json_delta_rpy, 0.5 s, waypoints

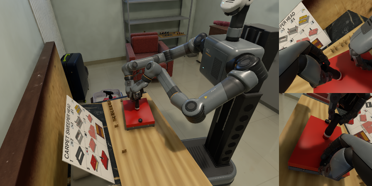R 558 -164 77, -20 4 -98, 22 97 0, 17, tips 17 27 123, 25 60 124, 6 61 124, -14 43 56. L 554 -54 154, -1 0 -100, -97 -26 1, 17, tips 17 -30 123, 25 -64 124, 6 -63 124, -13 -40 63. Base. Camera 633 766 748, -10 -82 -56, -99 13 -3

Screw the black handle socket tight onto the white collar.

{"right": {"position": {"x": -0.1, "y": 0.4, "z": -0.2}, "rotation": {"roll": -0.1, "pitch": 0.0, "yaw": 0.0}, "grip": 0.02, "thumb": {"thumb_x": 1.0, "thumb_y": 9.6, "thumb_z": -2.0}, "index": {"index_x": 0.1, "index_y": -3.4, "index_z": -1.0}, "middle": {"middle_x": 0.0, "middle_y": -6.3, "middle_z": -2.5}, "ring": {"ring_x": 0.2, "ring_y": -0.4, "ring_z": 0.4}}, "left": {"position": {"x": -0.2, "y": 1.9, "z": -0.2}, "rotation": {"roll": 0.0, "pitch": -0.2, "yaw": -64.1}, "grip": 0.02, "thumb": {"thumb_x": 0.6, "thumb_y": -14.6, "thumb_z": -3.8}, "index": {"index_x": -0.5, "index_y": 6.6, "index_z": -1.9}, "middle": {"middle_x": 0.0, "middle_y": 7.0, "middle_z": -2.0}, "ring": {"ring_x": -0.1, "ring_y": -0.5, "ring_z": -4.9}}}
